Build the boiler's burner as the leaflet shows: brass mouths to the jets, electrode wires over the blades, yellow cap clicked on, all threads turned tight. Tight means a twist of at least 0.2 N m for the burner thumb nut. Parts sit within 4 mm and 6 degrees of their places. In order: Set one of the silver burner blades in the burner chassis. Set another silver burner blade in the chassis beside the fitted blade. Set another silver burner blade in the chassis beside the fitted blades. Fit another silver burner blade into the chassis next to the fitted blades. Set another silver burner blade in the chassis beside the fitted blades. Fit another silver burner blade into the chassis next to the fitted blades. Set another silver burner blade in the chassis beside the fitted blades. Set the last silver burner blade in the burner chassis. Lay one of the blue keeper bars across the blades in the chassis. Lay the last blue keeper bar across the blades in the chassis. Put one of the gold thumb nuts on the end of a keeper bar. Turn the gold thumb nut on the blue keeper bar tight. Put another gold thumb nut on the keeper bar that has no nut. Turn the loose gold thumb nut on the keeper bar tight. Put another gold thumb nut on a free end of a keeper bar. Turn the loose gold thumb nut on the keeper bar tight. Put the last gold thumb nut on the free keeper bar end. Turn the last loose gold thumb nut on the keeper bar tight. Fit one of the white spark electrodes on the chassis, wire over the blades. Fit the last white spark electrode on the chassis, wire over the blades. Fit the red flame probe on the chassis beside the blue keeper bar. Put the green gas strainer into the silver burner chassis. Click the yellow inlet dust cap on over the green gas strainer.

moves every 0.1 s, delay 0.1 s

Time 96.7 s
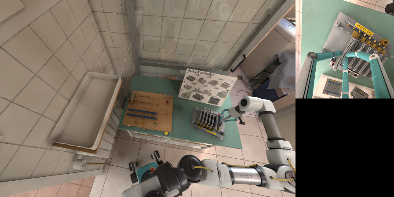C560 R649717324500600500410500543007t500487699i505506698m495506698e643647234

R500505499499499499500e501506507
R500509499498499498500t500509497i494494497m505494497e501505508
R500510499t500508497i496495498m503495498
R499511499499500499500t500506498i498496499m502496499
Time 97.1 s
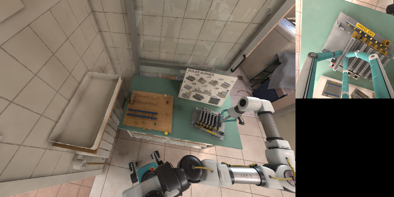C560 R650720324501600498409502542006t500487699i505506698m495506697e643648235

R499511499i499496499m501496499
R499511499m502496499
R499512498i498496499
R499512498
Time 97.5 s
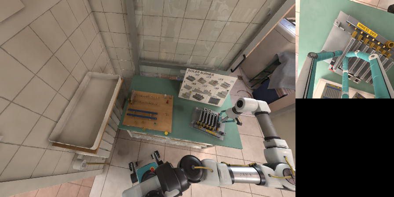C560 R650724324502600498409503542007t500487699i505506698m495506698e643648236

R499511499
R500509499
hold
hold
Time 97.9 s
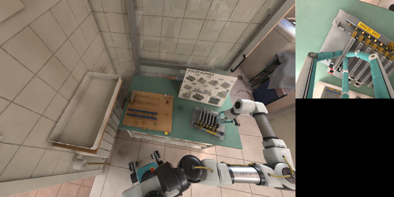C560 R650728324502600498409502542007t500487699i505506698m495506698e643648236

Rt500506498i499496499m501496499
hold
Rt500505498
Rt500503499i499498499m501498499
Rt500501500i500501500m500501500
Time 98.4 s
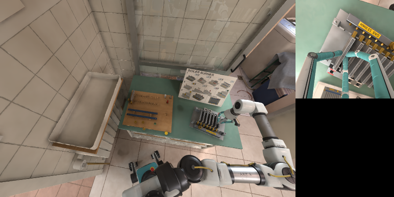C560 R650729324502600498409502542007t500487699i506506698m494506698e643648236

Rt500499500i501501500m499501500
Rt500498500i502501500m498501500
Rt500498500i502500500m498500500
Rt500497500i503501500m497501500
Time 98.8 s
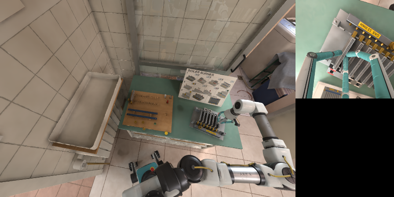C560 R650729324502600498409502542011t500485699i507507698m493507698e643648236

Rt500495500i508503501m492503501
Ri508503501m492503501
Ri507502501m493502501
hold
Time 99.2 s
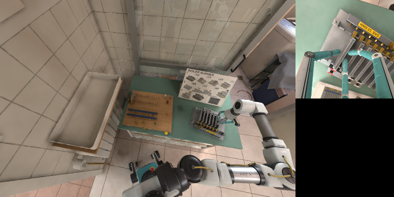C560 R650729324502600498409502542024t500480699i515510699m486510699e643648236

R498493499
R498483499m498500501
R489472502i501500500e500499506
R474464508500499500500e500499512
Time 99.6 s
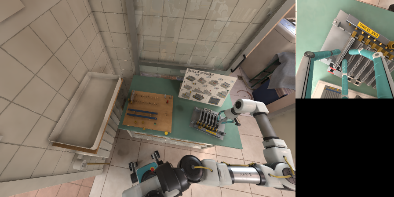C560 R650726324502600498409502542027t500480699i517510699m483510699e643648236

R455467516e501502519
R439478522500498501500
R431489525500498502500
R427496525500497502500
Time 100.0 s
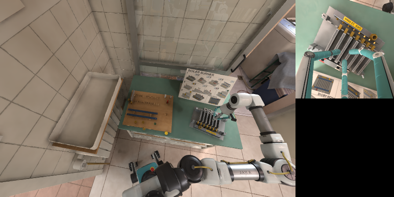C560 R634716330501600498409502541028t500480699i517510699m482510700e643648241

R426498526500497502500
R426498525501497502500e495508546
R426498525501497502500e492512551
R427499525501497502500
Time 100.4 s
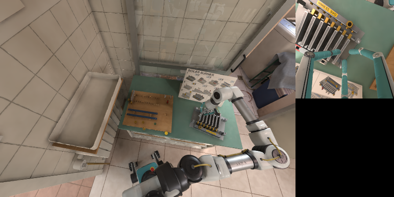C560 R609716339500600498407500537028t500480699i517510699m482510700e643649255

R427498526501497503500
R427499526501497503500
R426498525501497503500
R426499525501497502500
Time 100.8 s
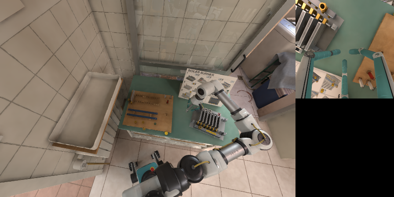C560 R584716348497600499406498534028t500480699i517510699m482510700e638652274

R426499525501496502500
R427499525501496503500
R427499525501496503500
R427499525501497503500
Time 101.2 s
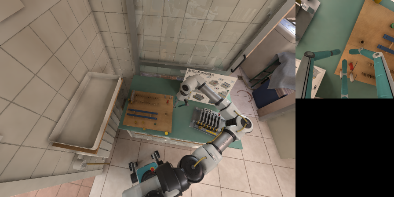C560 R559716357495600499405495530028t500480699i517510699m482510700e628656295

R427499525502497502500e456506549
R427498525502497502500e453504546
R427498525502496502500e450503543
R427498525502496502500
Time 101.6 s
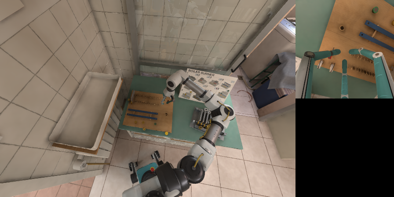C560 R534716366492600500404492526028t500480699i517510699m482510700e613658312

R427499525502496502500
R427499525502497503500
R427498525501497503500
R427498525501497502500
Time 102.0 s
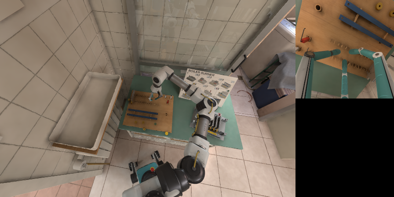C560 R509716375490599501403490522028t500480699i517510699m482510700e593659326

R427498525502497502500
R427499525
R429500525502498502500
R431503523
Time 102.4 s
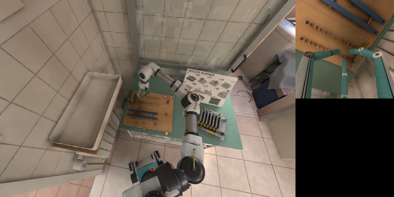C560 R484716385488599501402488519028t500480699i517510699m482510700e569659335

R442509519502498501500
R458514513
R475514507
R489509503
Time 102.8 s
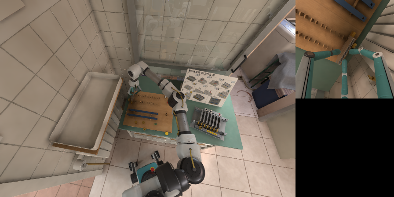C560 R466719391487599501402487516028t500480699i517510699m482510700e548658337

R497503500501500501500
R500500499
hold
hold
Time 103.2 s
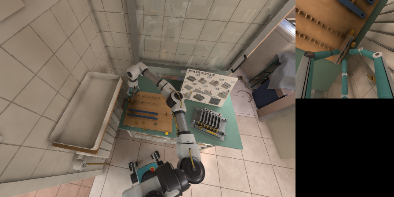C560 R464721392486599502402486516028t500480699i517510699m482510700e545659337

hold
hold
R500499498
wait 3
R499504498
R498509498
R497513498
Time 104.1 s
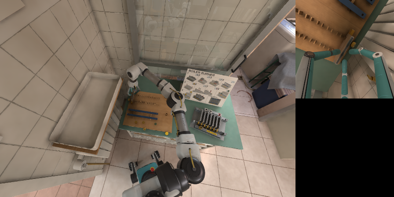C560 R464722392486599502402486516028t500480699i517510699m482510700e545660337

R497513499
R497513499
R497513499
R498509499
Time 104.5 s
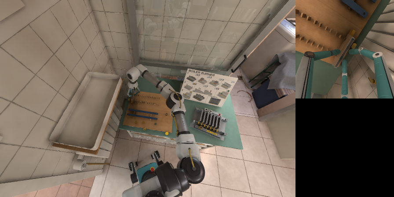C560 R463726392486599502402486516028t500480699i517510699m482510700e545662337

hold
hold
hold
Rt500505500i496498500m505498500
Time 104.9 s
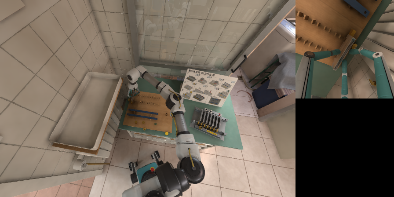C560 R463729392486599502402486516028t500480699i517510699m482510700e544663337

hold
Rt500505500i497498500m505497500
Rt500505500i497498500m504498500
Ri497498500m503498500
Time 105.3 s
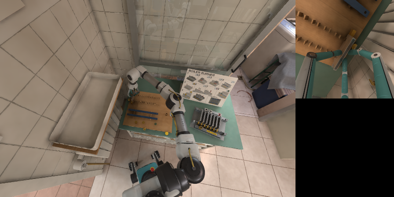C560 R463729392486599502402486516018t500485699i514508699m487507700e544663337

Rt500506498i493496498m508495497
Rt500516493i481488491m521488490
Rt500521490i475485487m527484486
R499497498t500517493i483488492m518487491
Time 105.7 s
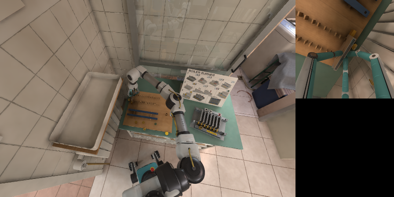C560 R463729392486599502402486516006t500488698i506506697m496506697e544663337

R499495498t500517494
R499492498t500519494i483487492m517486491
R499490498
R500487499
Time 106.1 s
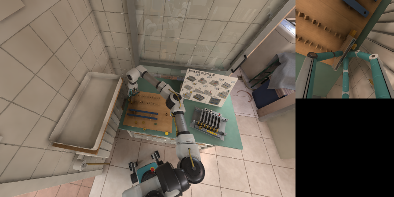C560 R463728392486599502402486516005t500488698i505506697m497506697e544663337

R500484499t500517494i485488493m515487492
R499478499t500516494i487489493m513488493
R499472498t500514495i488490494m512489494
R503461497i489491495m511490495
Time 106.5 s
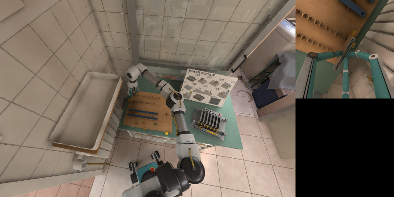C560 R463722392486599502402486516005t500488698i505506697m496506697e544660337

R509449495t500513496i490492496m510490495
R525447490500501499500
R545458482i491492496
R563475476499502499500t500512496m509491496
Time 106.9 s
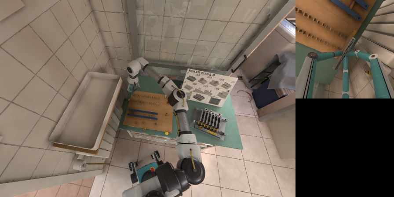C560 R468707390487599503402486517005t500488699i505506697m496506697e547653337

R573488473499502499500t500511496i493493496m508492496
R575495471499503499500t500510497i493494497m507492497
R575498470499503498500i494494497m506493497
R575499470498503498500
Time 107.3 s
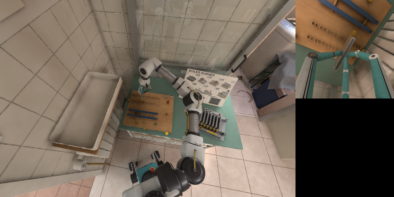C560 R492702381487599503403487519006t500488699i506506697m496506697e571653335

R575499470498503498500t500510497i495495498e567502472
R574499470498503498500t500509497m505493497e566500467
R575498470499503498500i496495498
R574498471499503498500m504494498
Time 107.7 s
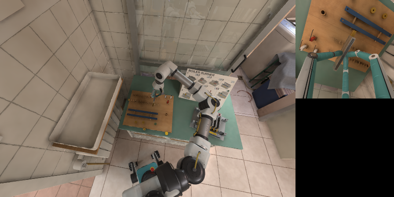C560 R518703372489599502403489523006t500487699i506506697m496506697e595654325

R574498471499503498500t500508497i496496498
R574499471498503498500
R575499471498504497500i497496498
R575498471499504497500t500509497i496495498
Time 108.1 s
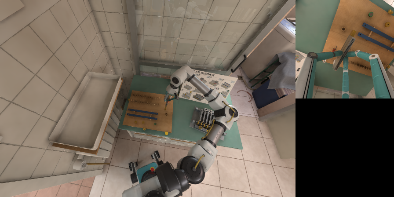C560 R544703362491600502404491527006t500487699i506506697m496506698e615654310

R574498471499504498500t500510497i495495498m505493497
R574498470499504498500i494494497m506493497
R574498471499504498500
R574498471499503497500
